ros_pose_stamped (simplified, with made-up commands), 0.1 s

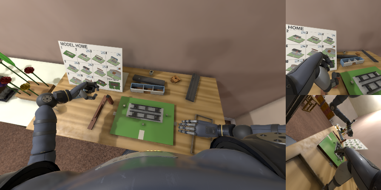R 217 -287 860, 31 22 -93, 17 95 28, 96, tips 15 -18 120, 21 112 120, 4 113 122, -12 113 118, -28 110 98. L 471 202 953, -8 -75 -66, -95 25 -18, 7, tips 17 -31 107, 18 -63 108, 6 -43 74, -10 -40 66, -21 -39 60. Base. Camera 117 -9 1478, 51 -6 -86, -12 -99 0
right_pose: {position: {x: 0.2172, y: -0.2869, z: 0.8602}, orientation: {x: 0.107, y: 0.976, z: 0.126, w: 0.143}}
right_gripper: {position: 0.0960}
right_thumb: {thumb_x: 0.0149, thumb_y: -0.0182, thumb_z: 0.1197}
right_index: {index_x: 0.0212, index_y: 0.1120, index_z: 0.1203}
right_middle: {middle_x: 0.0038, middle_y: 0.1129, middle_z: 0.1220}
right_ring: {ring_x: -0.0124, ring_y: 0.1126, ring_z: 0.1182}
right_little: {little_x: -0.0283, little_y: 0.1097, little_z: 0.0983}
left_pose: {position: {x: 0.4707, y: 0.2016, z: 0.9530}, orientation: {x: 0.525, y: -0.743, z: 0.311, w: 0.274}}
left_gripper: {position: 0.0068}
left_thumb: {thumb_x: 0.0173, thumb_y: -0.0312, thumb_z: 0.1065}
left_index: {index_x: 0.0177, index_y: -0.0629, index_z: 0.1082}
left_middle: {middle_x: 0.0065, middle_y: -0.0432, middle_z: 0.0740}
left_ring: {ring_x: -0.0099, ring_y: -0.0401, ring_z: 0.0660}
left_little: {little_x: -0.0215, little_y: -0.0393, little_z: 0.0599}
base: {forward: 0.0000, left: 0.0000, turn_left: 0.000}

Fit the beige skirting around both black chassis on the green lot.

right_pose: {position: {x: 0.1941, y: -0.3229, z: 0.8535}, orientation: {x: 0.193, y: 0.972, z: 0.057, w: 0.119}}
right_thumb: {thumb_x: 0.0149, thumb_y: -0.0183, thumb_z: 0.1197}
right_middle: {middle_x: 0.0038, middle_y: 0.1126, middle_z: 0.1228}
right_ring: {ring_x: -0.0124, ring_y: 0.1132, ring_z: 0.1186}
right_little: {little_x: -0.0277, little_y: 0.1104, little_z: 0.0979}
left_pose: {position: {x: 0.4709, y: 0.2016, z: 0.9529}, orientation: {x: 0.525, y: -0.743, z: 0.311, w: 0.273}}
left_thumb: {thumb_x: 0.0173, thumb_y: -0.0307, thumb_z: 0.1063}
left_index: {index_x: 0.0177, index_y: -0.0627, index_z: 0.1081}
left_middle: {middle_x: 0.0065, middle_y: -0.0433, middle_z: 0.0742}
left_ring: {ring_x: -0.0099, ring_y: -0.0400, ring_z: 0.0660}
left_little: {little_x: -0.0213, little_y: -0.0394, little_z: 0.0600}
